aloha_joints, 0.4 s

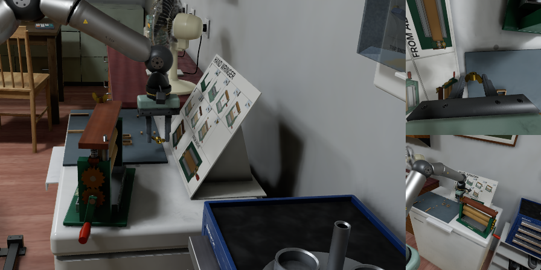R joints -8 43 -19 76 16 62 75, 662 -29 56, 2 2 -100, -100 -4 -2, 40. Torso joints 458. Base. Camera 489 -1316 563, 21 91 -36, 98 -21 6
[-0.142, 0.755, -0.325, 1.330, 0.277, 1.079, 1.308, 0.36, 0.458, 0.000, 0.000, 0.000]

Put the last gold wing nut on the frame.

[0.056, 0.519, -0.263, 1.482, 0.514, 1.028, 1.202, 0.31, 0.458, 0.000, 0.000, 0.000]
